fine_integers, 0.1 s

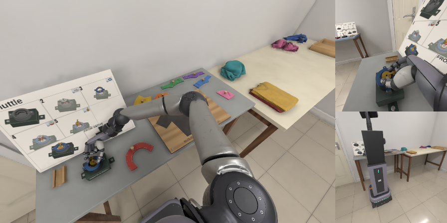R 429 106 883, -68 47 -56, 57 82 0, 16, tips 14 19 104, 13 58 105, 6 36 56, -8 35 50. Base. Camera 116 -43 1394, 55 -35 -76, -53 -85 0
42852,10601,88321,-6528,-20922,-3482,1584,1362,1893,10437,1311,5831,10538,583,3642,5640,-842,3484,5043,0,0,0

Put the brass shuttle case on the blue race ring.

42888,10627,88956,-6267,-21062,-3322,1861,1352,1742,10444,1307,6007,10540,581,3642,5629,-840,3486,5035,-5,3,0
